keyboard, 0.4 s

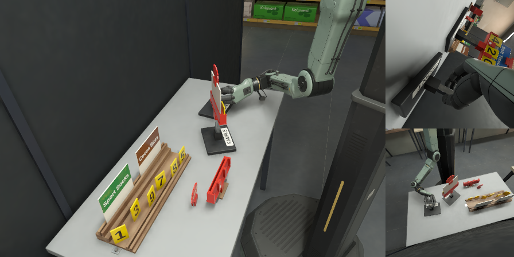R 78 754 1213, -87 20 44, -45 -1 -89, 23, tips 19 34 149, 30 76 150, 8 77 150, -14 51 68. Base. Camera 843, -4 62 79, 100 6 0

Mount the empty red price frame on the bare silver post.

> z9 thumb 0 1 0 index 1 0 0 ring 0 0 7
